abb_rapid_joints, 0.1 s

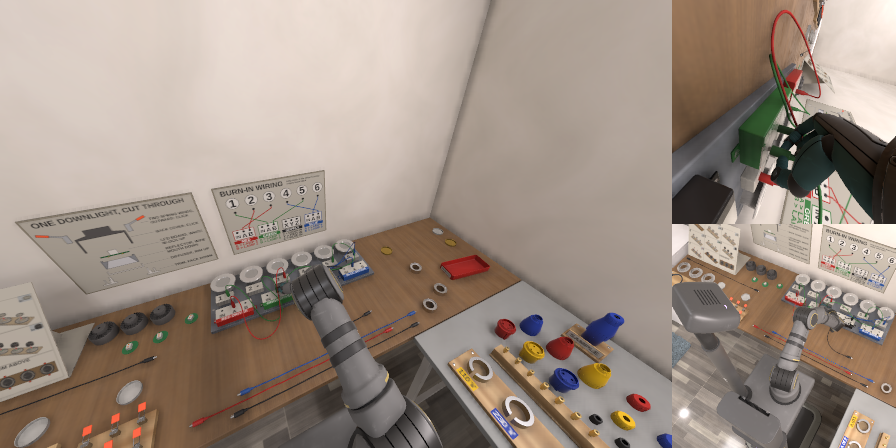R joints -11 61 -25 90 -56 -65 -24, 638 53 57, 84 6 -53, -1 100 10, 0, tips 12 30 89, 16 46 91, 6 38 53. Torso joints 567. Base. Camera 18 122 757, 75 -34 -57, -42 -91 0
MoveAbsJ [-11.2,61.0,-25.1,90.5,-55.8,-65.4,-24.1], vmax, fine, tool0;
g_MoveTo 0.0;
Set_thumb [12.4,29.8,88.8];
Set_index [15.7,46.4,91.1];
Set_middle [5.6,38.2,52.7];
Set_torso [567.0];
Set_base [0.0,0.0,0.0];

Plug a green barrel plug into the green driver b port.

MoveAbsJ [-10.6,62.9,-24.8,89.2,-55.4,-65.3,-24.6], vmax, fine, tool0;
Set_thumb [17.6,49.7,77.9];
Set_index [19.8,27.3,77.1];
Set_middle [5.7,38.2,52.6];
Set_base [0.1,-0.1,0.0];
